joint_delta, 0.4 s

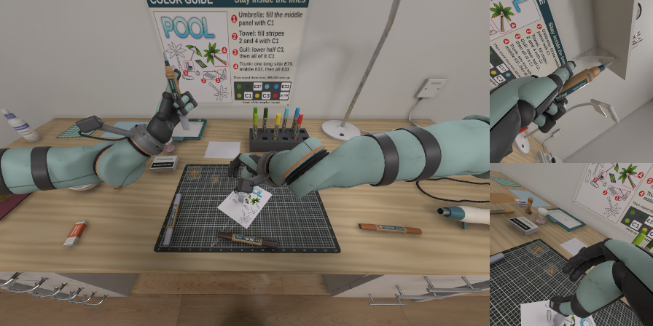R joints 118 59 -88 123 67 -58 120, 532 24 121, 1 44 -90, 96 24 13, 31, tips 13 17 105, 20 62 105, 5 61 105. L joints 111 80 -97 117 -70 -51 -65, 570 84 312, -15 -88 45, -99 11 -10, 0, tips 55 -81 66, 19 -38 49, 5 -37 46. Torso joints 89. Base. Head 0 23. Camera 275 1 431, 72 0 -69, 0 -100 0

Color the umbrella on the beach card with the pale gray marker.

R576413450458636301657500t500500500 Lt499500500i500497497m500495497 B500500500
